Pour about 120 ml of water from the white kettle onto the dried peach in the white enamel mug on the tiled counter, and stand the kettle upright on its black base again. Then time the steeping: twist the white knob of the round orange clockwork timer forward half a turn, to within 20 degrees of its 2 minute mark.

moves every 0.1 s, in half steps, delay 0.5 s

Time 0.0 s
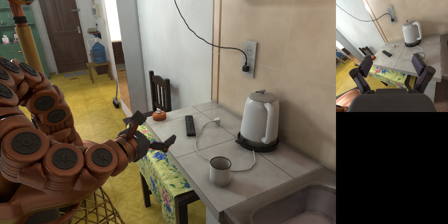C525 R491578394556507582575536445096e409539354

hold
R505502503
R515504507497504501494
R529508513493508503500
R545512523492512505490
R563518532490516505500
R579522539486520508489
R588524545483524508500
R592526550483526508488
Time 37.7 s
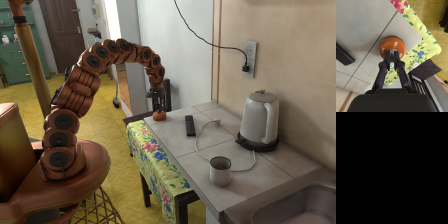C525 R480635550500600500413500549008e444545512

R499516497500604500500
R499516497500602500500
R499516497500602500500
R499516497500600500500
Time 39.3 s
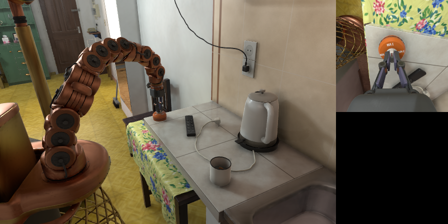C525 R480635550501600500581499559008e444543513

hold
R500498500
R498488499
R498472499500500500515
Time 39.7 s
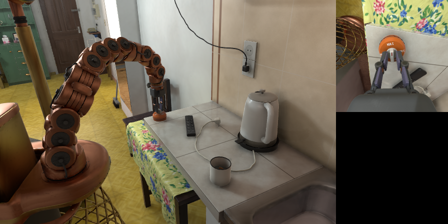C525 R480635550500600500582500558026e444543513

R500446500
R501424498500500500528
R501412498
R500414500500500500516
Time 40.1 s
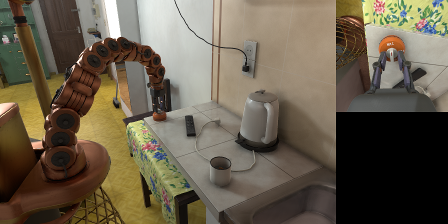C525 R480635550500600500582500558030e444543513

R501436503
R500460500
R500482500
hold
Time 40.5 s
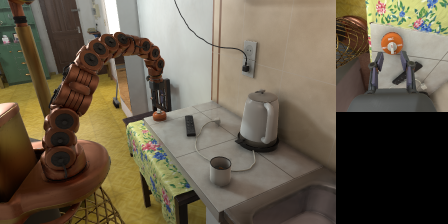C525 R480622550500600500582500558049e443537510

R502500501
hold
hold
hold
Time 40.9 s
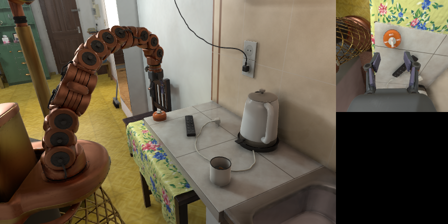C525 R480610550500600500582500558060e443530507

hold
hold
hold
hold
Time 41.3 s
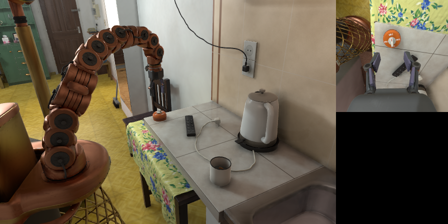C525 R480610550500600500582500558060e443530507

hold
hold
hold
hold
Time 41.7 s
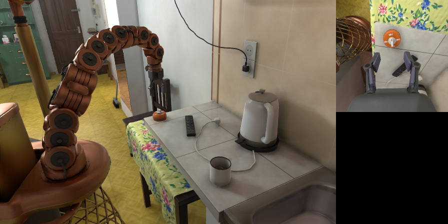C525 R480610550500600500582500558060e443530507

hold
hold
hold
hold
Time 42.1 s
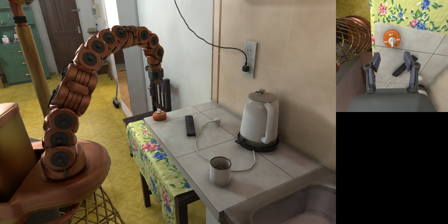C525 R480610550500600500582500558060e443530507

hold
hold
hold
hold
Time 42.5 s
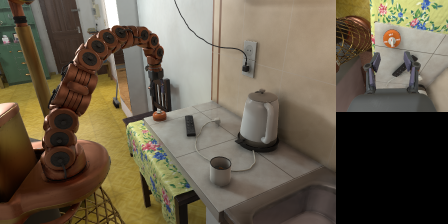C525 R480610550500600500582500558060e443530507

done
